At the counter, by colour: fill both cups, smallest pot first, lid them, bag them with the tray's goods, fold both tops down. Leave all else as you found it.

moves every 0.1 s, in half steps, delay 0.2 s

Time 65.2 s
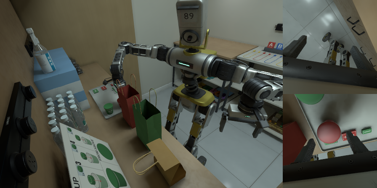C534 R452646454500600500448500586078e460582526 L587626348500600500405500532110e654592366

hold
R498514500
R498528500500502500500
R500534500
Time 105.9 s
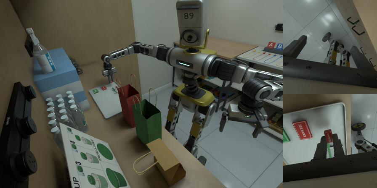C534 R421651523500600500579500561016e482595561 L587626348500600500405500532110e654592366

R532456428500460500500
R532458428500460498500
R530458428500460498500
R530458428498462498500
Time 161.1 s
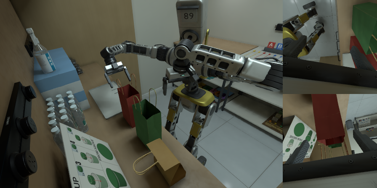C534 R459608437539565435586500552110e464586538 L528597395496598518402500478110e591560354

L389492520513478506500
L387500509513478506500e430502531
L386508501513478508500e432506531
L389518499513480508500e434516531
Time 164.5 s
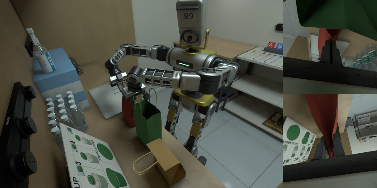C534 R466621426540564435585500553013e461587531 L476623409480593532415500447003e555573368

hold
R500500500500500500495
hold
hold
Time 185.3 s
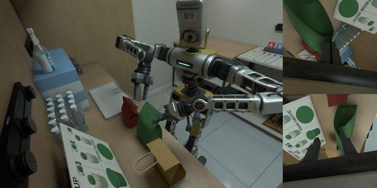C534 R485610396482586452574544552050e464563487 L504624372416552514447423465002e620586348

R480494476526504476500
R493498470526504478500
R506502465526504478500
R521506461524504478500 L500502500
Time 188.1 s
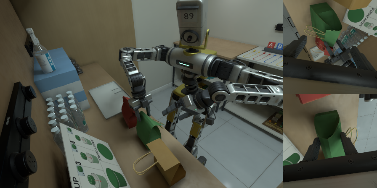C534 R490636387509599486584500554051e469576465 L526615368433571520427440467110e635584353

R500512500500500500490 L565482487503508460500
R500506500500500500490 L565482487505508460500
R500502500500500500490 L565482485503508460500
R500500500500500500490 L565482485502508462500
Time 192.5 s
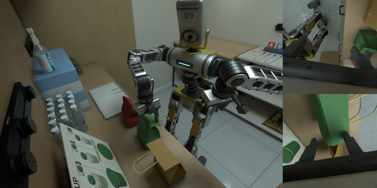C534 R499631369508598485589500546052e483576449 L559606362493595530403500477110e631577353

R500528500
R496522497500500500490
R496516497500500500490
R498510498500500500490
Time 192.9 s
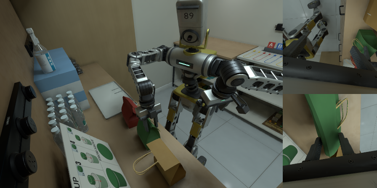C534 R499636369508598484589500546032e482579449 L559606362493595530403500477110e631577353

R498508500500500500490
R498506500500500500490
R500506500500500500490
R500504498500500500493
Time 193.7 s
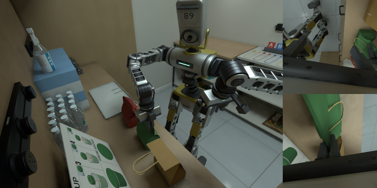C534 R499638369508599485589500546005e482580448 L559606362493595530403500477110e631577353

R511500506500500500535
R521500510500500500540e497490506
R522500512500500500540e497488506
R517500509500500500540e497492506
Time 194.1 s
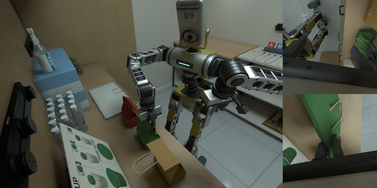C534 R502638370508599485589500546054e482579449 L559606362493595530403500477110e631577353

R509500506500500500540e497498504
R502500500500500500527e500500500
Re500500502
R500496500
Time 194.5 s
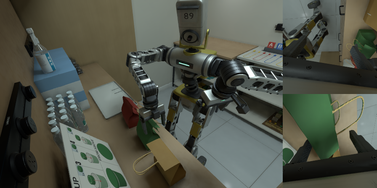C534 R504638371508599485589500546110e481578449 L559606362493595530403500477110e630577353

R500474500
R500446500
R500422500
R502410502
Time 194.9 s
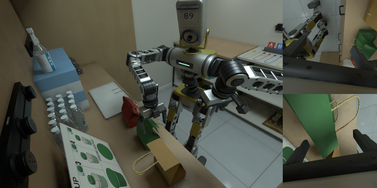C534 R503633371508599485589500546110e482575450 L559606362493595530403500477110e630577353

R498406510
R498410522
R497416540
R497426552
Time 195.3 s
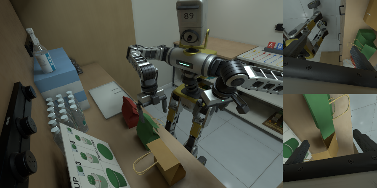C534 R503613373508598485589500546110e483566452 L559606362493595530403500477110e631577353

R498440550
R497454540
R498476522
hold
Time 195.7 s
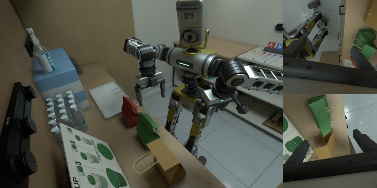C534 R503599384508598484589500546110e479559460 L559606362493595530403500477110e631577353

R500500500
hold
hold
hold
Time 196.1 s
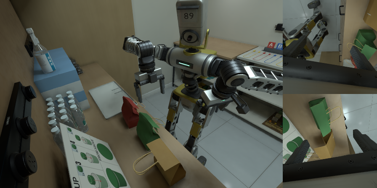C534 R503599384508598485589500546110e479559461 L559606362493595530403500477110e631577353

hold
hold
hold
hold
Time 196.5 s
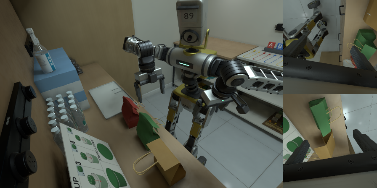C534 R503599384508599485589500546110e479559461 L559606362493595530403500477110e631577353

done
